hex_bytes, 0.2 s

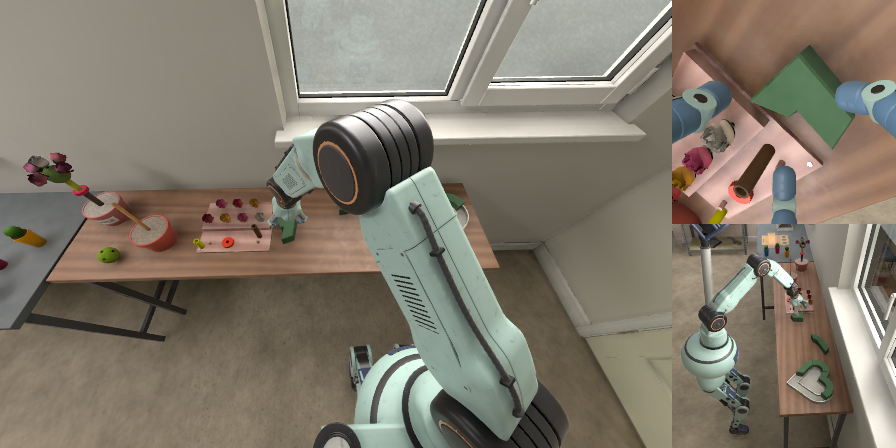R -174 655 450, -21 94 28, 17 31 -93, 74, tips 0 -45 147, 39 22 147, -39 23 147. Base. Camera 763, 0 84 53, 100 0 0

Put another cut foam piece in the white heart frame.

7FD8018167E180A8007AE8008008007E97FA80080E7F5803800800800
